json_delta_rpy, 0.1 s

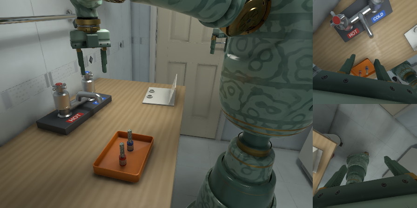R 414 -232 203, 0 0 -100, 0 -100 0, 110. L 338 508 221, 0 0 -100, -15 -99 0, 56. Base. Camera -266 698 409, 72 -53 -45, -58 -81 3

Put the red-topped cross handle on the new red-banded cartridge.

{"done": true}
